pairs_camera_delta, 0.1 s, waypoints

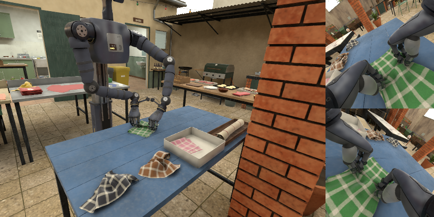R -179 125 1203, 12 95 28, -3 29 -96, 0, tips 16 38 125, 22 52 126, 5 54 124, -12 43 120, -27 49 109. L -83 138 1174, -20 91 36, 52 -22 83, 0, tips 16 -36 125, 21 -50 126, 3 -52 124, -13 -47 122, -28 -49 110. Base. Camera 529, 4 -95 -32

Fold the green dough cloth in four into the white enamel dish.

R: position x=-2 y=-2 z=-1 rotation rx=-0.2 ry=-0.3 rz=+0.4 thumb thumb_x=+4 thumb_y=+42 thumb_z=-23 index index_x=-3 index_y=-25 index_z=-13 middle middle_x=+0 middle_y=-10 middle_z=-4 ring ring_x=+1 ring_y=+0 ring_z=-1 little little_x=+0 little_y=+0 little_z=+0 | L: position x=+1 y=-3 z=-1 rotation rx=-0.8 ry=+0.4 rz=+0.3 thumb thumb_x=+5 thumb_y=-42 thumb_z=-23 index index_x=-3 index_y=+24 index_z=-12 middle middle_x=+1 middle_y=+8 middle_z=-4 ring ring_x=+0 ring_y=-1 ring_z=+0 little little_x=+0 little_y=-1 little_z=+0 | base forward=+0 left=+0 turn_left=+0.0
